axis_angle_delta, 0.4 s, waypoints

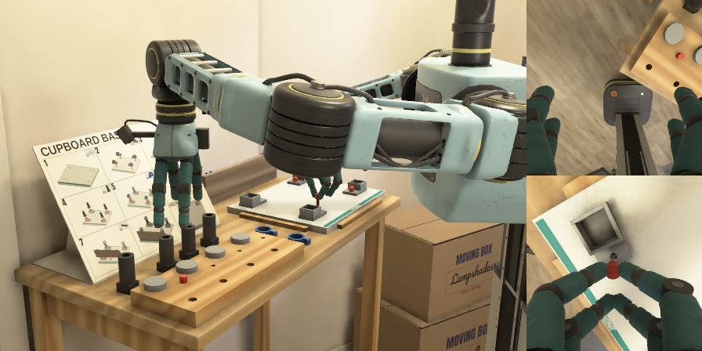R 261 -502 41, 0 1 -100, 57 -82 -1, 7, tips 19 -13 130, 19 11 131, -19 4 130, -19 -5 130. L 514 122 207, 0 0 -100, 0 -100 0, 112, tips 19 66 131, 19 -66 131, -19 -66 131, -19 66 131. Base. Camera 334 1030 512, 5 -96 -27, -100 -5 0

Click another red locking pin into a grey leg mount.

right position: -0.1 0.0 -0.9; rotation: -0.58 -0.57 0.58 0.5; gripper: 0.0; thumb: 0.0 2.2 -1.1; index: 0.0 -3.5 -2.3; middle: 0.0 -3.3 -2.4; ring: 0.0 3.1 -2.3
left position: -0.1 0.0 0.0; rotation: -0.96 -0.28 -0.03 0.1
base: 0.0 0.0 0.0
